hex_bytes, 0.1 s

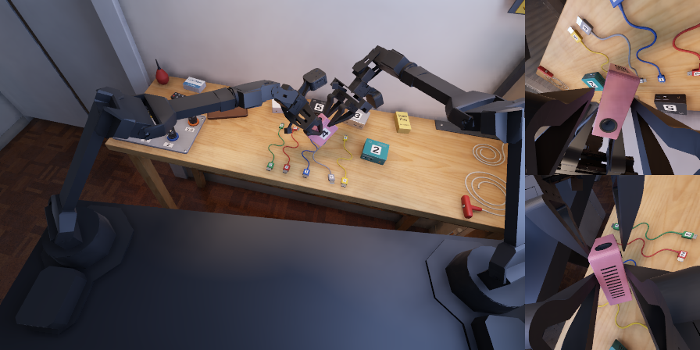R 192 552 569, -55 76 -36, -34 19 92, 29. L 154 559 550, 67 74 12, -38 20 90, 44. Camera 695, 0 82 57, 100 0 0

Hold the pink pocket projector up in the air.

800800800800800800B777F380081480C7FA805549
